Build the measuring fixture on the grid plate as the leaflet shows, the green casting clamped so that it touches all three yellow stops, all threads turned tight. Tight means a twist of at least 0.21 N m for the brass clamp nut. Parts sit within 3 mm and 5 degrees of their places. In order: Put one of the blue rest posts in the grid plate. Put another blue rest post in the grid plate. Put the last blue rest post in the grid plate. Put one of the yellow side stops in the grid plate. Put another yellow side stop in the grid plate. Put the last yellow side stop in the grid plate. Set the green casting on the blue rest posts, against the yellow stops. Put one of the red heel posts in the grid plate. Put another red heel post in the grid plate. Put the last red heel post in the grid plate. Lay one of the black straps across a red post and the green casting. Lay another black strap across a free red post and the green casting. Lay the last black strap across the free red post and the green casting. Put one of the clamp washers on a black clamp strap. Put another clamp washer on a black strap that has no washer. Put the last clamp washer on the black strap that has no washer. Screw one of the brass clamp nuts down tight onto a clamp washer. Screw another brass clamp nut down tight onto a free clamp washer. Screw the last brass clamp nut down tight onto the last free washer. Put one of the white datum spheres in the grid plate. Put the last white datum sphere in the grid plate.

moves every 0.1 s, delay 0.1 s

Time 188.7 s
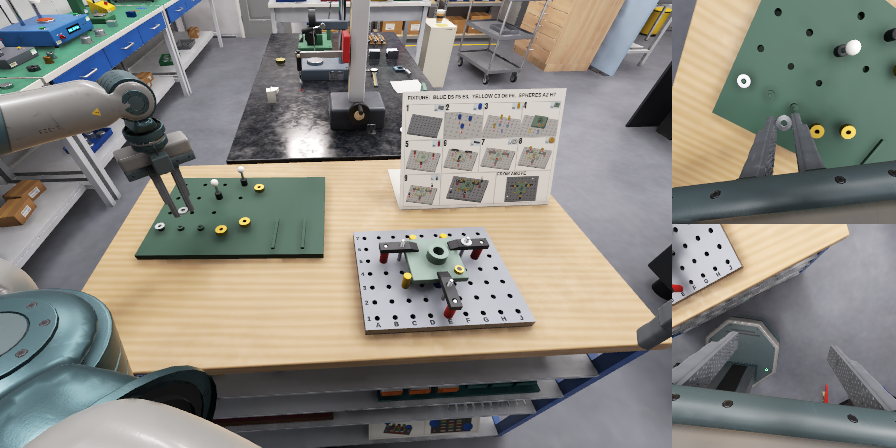C545 R609589282500600500586500449128e661536216 L417618380500600501579499561021e360549317 E531545

L568484475499508500500
L569489475499509500500
L570493474499509500500
L571495474500509500500e537510546
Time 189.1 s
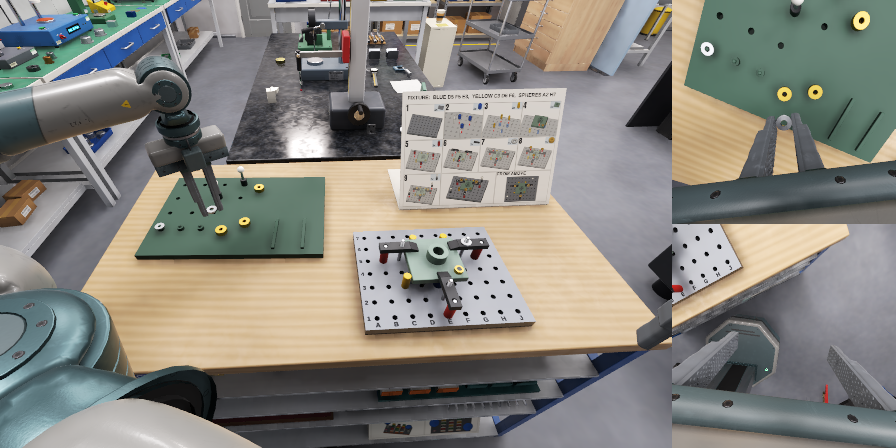C545 R609589282500600500586500449128e661536216 L438613372500600500585500553021e368552329 E531545

L571497474500508499500e542508546
L570498474500508499500
L570499474500508499500
L570499474500509500500
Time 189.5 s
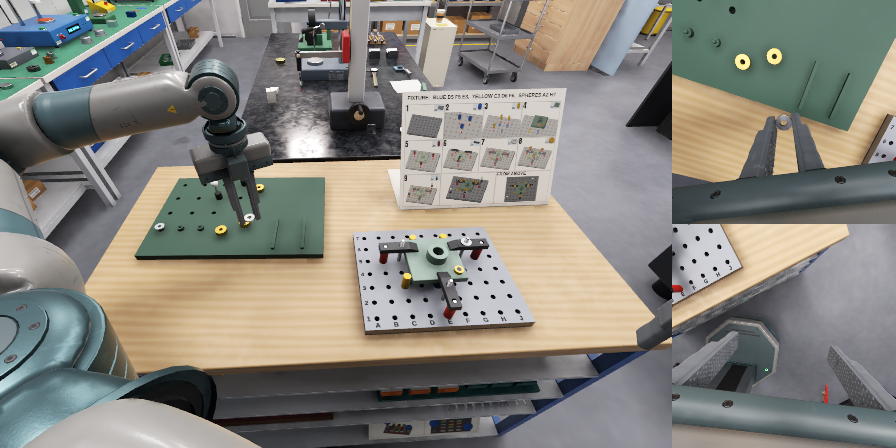C545 R609589282500600500586500449128e660536216 L461612365500600501589500545021e381555344 E531545

L571499475500509500500
L571499475499508499500e569506543
L571499475499508499500
L570498474500508499500
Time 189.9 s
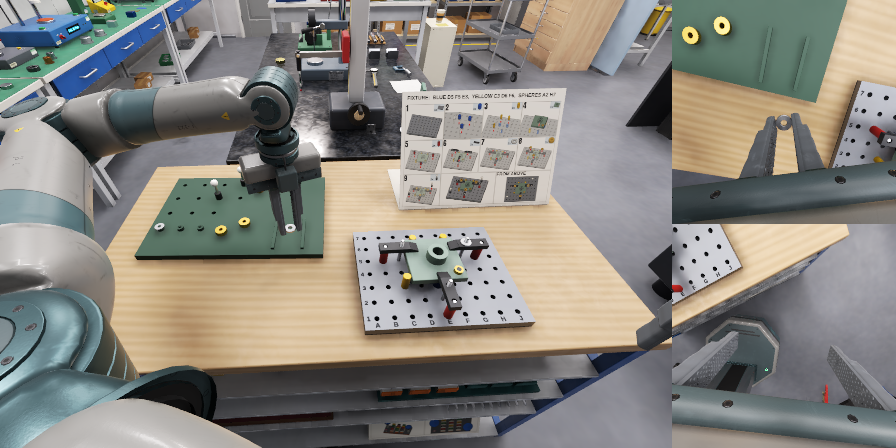C545 R608589281500600500586500449128e660536216 L483612357500600500593500537021e402557358 E531545

L570498474500509500500
L570499474500509500500
L570499475500509499500
L570500475500508499500
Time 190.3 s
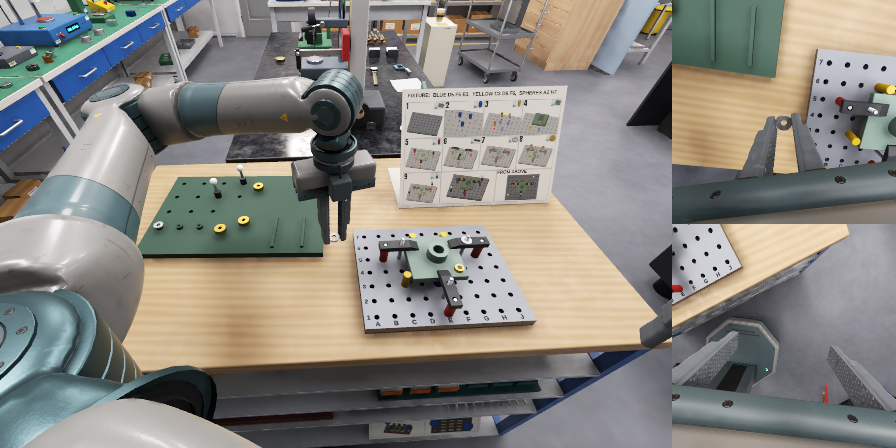C545 R608588281500600500586500449128e660535216 L505611350499600500596501527021e427558367 E531545

L570500475500508499500
L570501475500508499500
L570502475500509499500e577501501
L569504475501509499500
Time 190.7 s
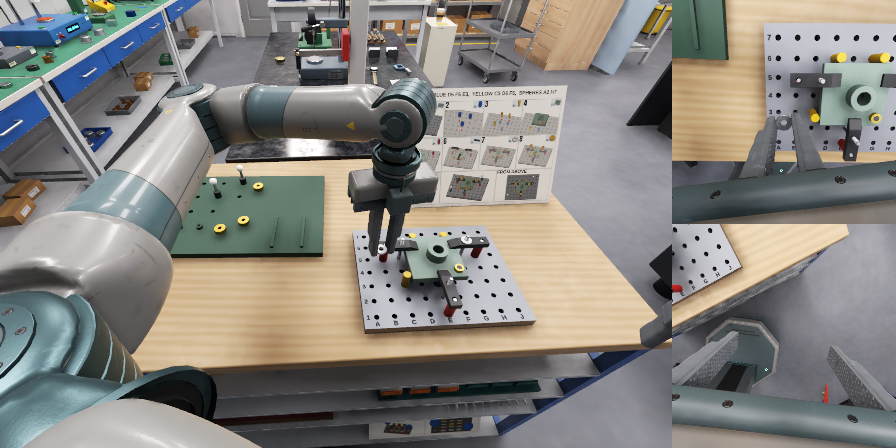C545 R608588281500600500586500449128e660535216 L528611342499600500598501519021e453559370 E531545

L566506476501508499500
L560509477500508499500
L547512483500507499500
L532513488500506499500
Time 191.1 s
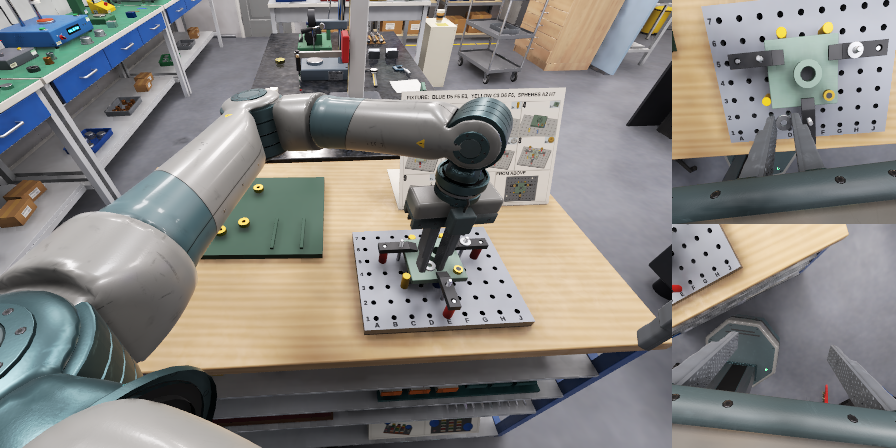C545 R608589281500600500586500449128e660536216 L549615335499600500600501510021e474561368 E531545

L517510493
hold
hold
hold
